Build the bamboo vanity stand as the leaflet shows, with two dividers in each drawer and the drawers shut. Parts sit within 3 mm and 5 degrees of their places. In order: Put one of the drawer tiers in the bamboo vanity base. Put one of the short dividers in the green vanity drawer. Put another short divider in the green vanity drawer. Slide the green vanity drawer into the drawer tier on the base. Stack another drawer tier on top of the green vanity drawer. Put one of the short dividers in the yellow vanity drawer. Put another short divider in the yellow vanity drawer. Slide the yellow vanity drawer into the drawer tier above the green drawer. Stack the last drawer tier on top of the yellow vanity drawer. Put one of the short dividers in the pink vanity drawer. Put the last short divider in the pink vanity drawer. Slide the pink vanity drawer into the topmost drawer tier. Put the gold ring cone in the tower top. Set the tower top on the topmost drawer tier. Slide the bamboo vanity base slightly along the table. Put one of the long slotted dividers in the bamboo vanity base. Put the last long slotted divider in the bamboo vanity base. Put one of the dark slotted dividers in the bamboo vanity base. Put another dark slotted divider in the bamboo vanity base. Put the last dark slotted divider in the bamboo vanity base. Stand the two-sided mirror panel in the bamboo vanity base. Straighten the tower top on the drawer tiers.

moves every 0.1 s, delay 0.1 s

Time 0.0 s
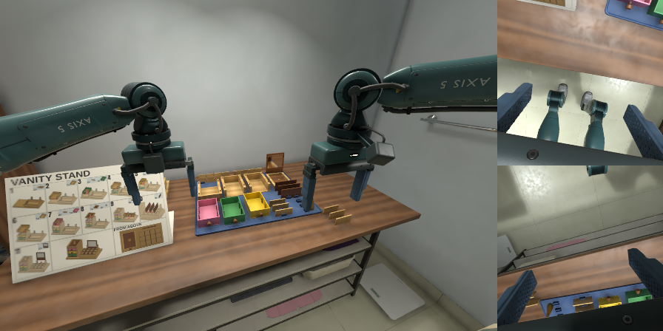C524 R545558328499600500404499473110e605499282 L454562340500600500596500527110e408526283 E484525

hold
R500498500 L500498500
R500492500e500492500 L500492500e500492500
R500485500e500484500 L500485500e500484500
R500479500e500480500 L500479500e500480500
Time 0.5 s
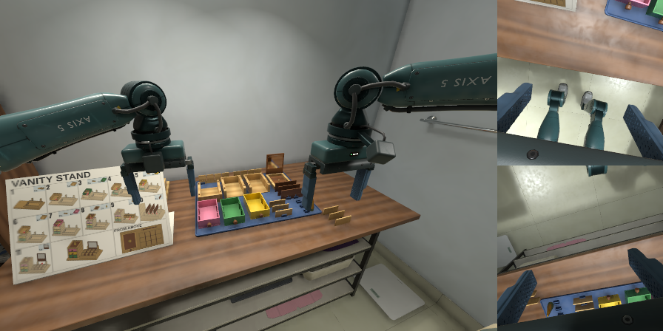C524 R545557328499600500404499473110e605500282 L454562340500600500596500527110e408527283 E484525

R500475500e500479499 L500475500e501478500
R500475500e499479499 L500475500e501478500
R500480500e500480500 L500480500e500480500
R500481500e500480500 L500481500e500480500
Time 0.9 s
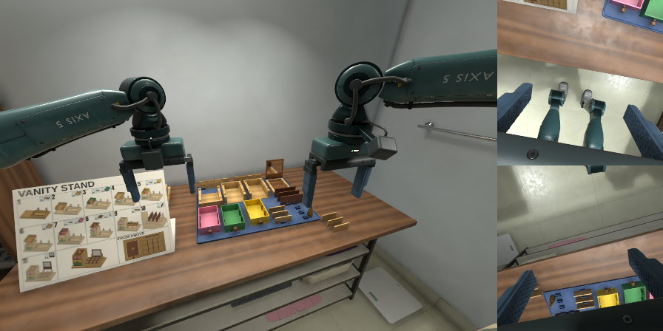C524 R545556328499600500404499473110e604498282 L454560340500600500596500527110e408525283 E484525

R500481500e500480500 L500481500e500481500
R500480500e500480500 L500480500e500480500
R500481500e500480500 L500481500e500480500
R500481500e500480500 L500481500e500480500
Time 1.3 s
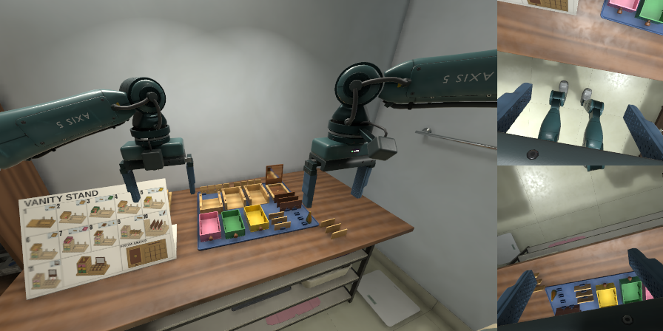C524 R545556328499600500404499473110e604498282 L453561340500600500596500527110e408525283 E484525

R500481500e500480500 L500481500e500481500
R500484500e500481501 L500484500e499482500
R500490500e501485502 L500490500e498486500
R500496500
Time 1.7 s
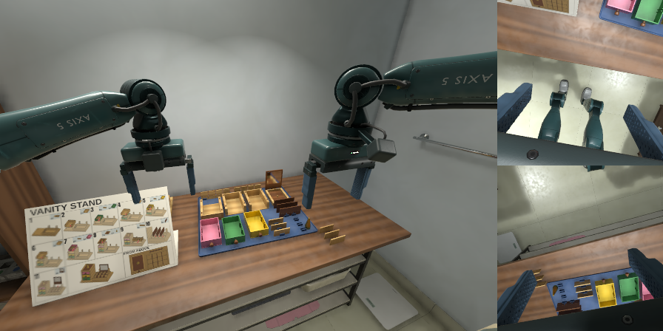C524 R545558328499600500404499473110e605499282 L454562340500600500596500527110e408526283 E484525

L500500500
R500500500
L500498500
hold
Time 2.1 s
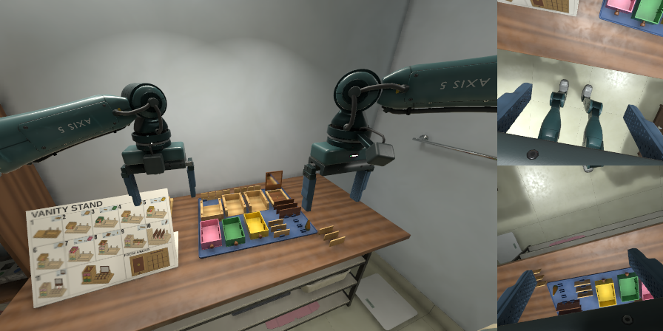C524 R545558328499600500404499473110e605499282 L454563340500600500596500527110e408526283 E484525

B501500498
B505501490
B511503477
B517505462
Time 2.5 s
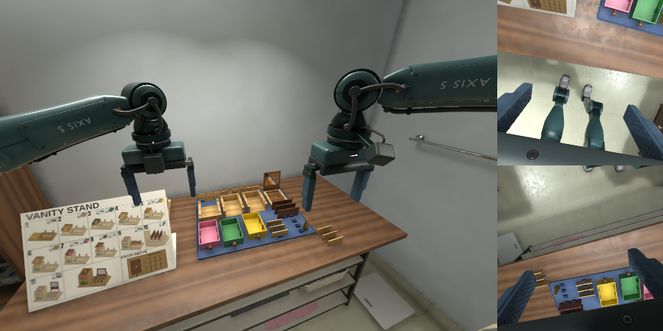C524 R545558328499600500404499473110e605499283 L454562340500600501596500527110e408526283 E484525

B523507449
B528508440
B531508433
B533508430
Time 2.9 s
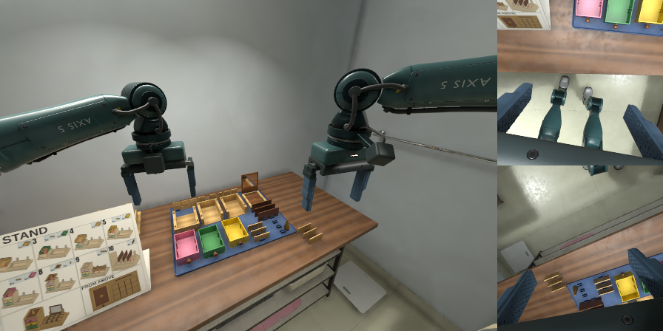C524 R545558328499600500404499473110e605499282 L454563340500600500596500527110e408526283 E484525

B533508429
B531507432
B528507438
B524506447
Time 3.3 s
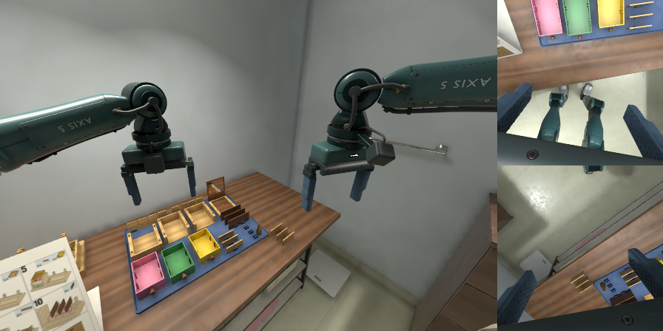C524 R545558328499600500404499473110e605499282 L454563340500600500596500527110e408526282 E484525

B519505459
B513504472
B506502487
hold
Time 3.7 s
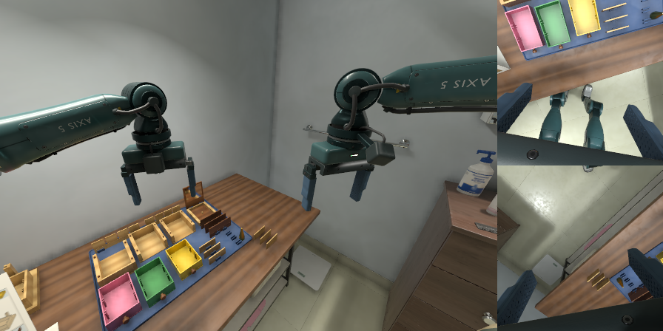C524 R545558328499600500404499473110e605499282 L454563340500600500596500527110e408526282 E484525

B500500500
B501500497
B502501495
B503501493
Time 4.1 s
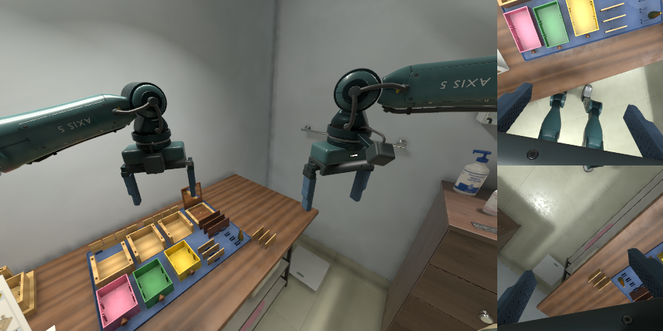C524 R545558328499600500404499473110e605499282 L454563340500600500596500527110e408526282 E484525

B504501492
B505501491
B505502490
B505502489
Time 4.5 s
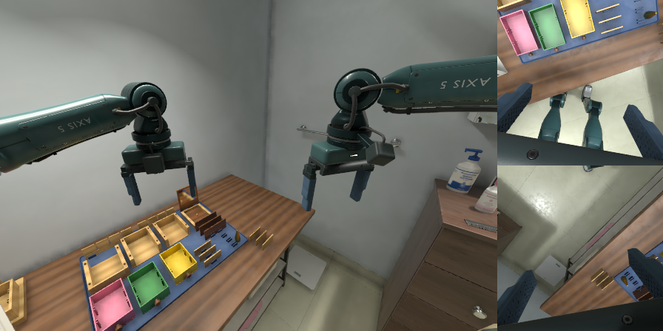C524 R545558328499600500404499473110e605499282 L454563340500600500596500527110e408526282 E484525

B506502488
B506502486
B506502485
B507502485
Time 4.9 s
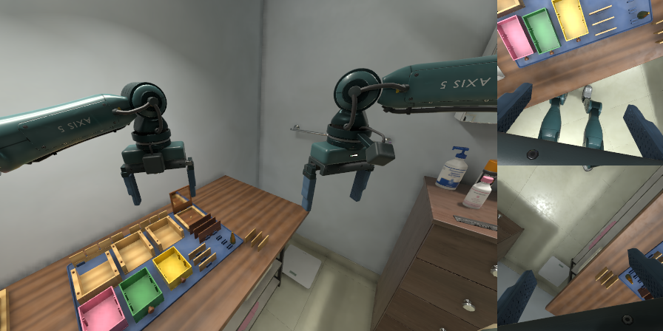C524 R545558328499600500404499473110e605499282 L454563340500600500596500527110e408526282 E484525

B508502484
B508502484
B507502483
B507502483
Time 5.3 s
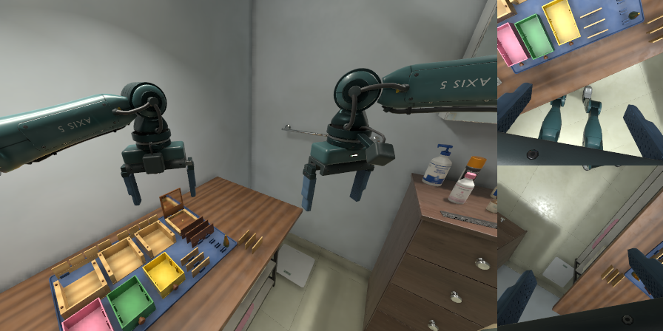C524 R545558328499600500404499473110e605499282 L454563340500600500596500527110e408526282 E484525

B508503483
B508503483
B508502483
B508502483
